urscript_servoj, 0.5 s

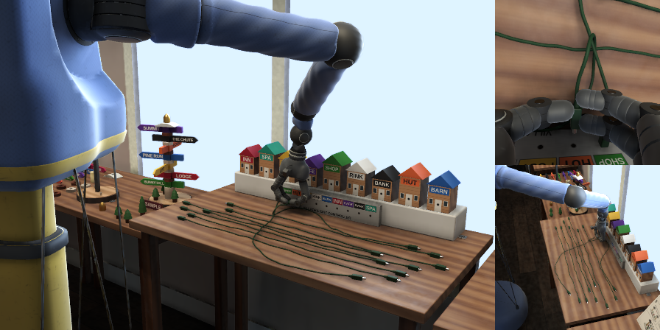R joints 79 55 -111 82 -51 3 46, 784 -473 35, 8 17 -98, 30 94 18, 3, tips 0 -16 159, 15 8 160, -15 13 160. Torso joints 887. Base. Camera -1038 -844 649, 93 27 -25, 28 -96 0
servoj([1.3750, 0.9530, -1.9331, 1.4386, -0.8913, 0.0579, 0.8057])
rq_move(250)
set_thumb([0.000, -0.016, 0.159])
set_index([0.015, 0.008, 0.160])
set_middle([-0.015, 0.013, 0.160])
set_torso([0.887])
set_base([0.000, 0.000, 0.0000])

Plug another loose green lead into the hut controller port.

servoj([1.3656, 0.9349, -1.9234, 1.4036, -0.8832, 0.0491, 0.8201])
rq_move(255)
set_thumb([0.000, 0.000, 0.148])
set_index([0.015, -0.006, 0.152])
set_middle([-0.015, 0.000, 0.153])
set_base([0.000, 0.000, -0.0001])
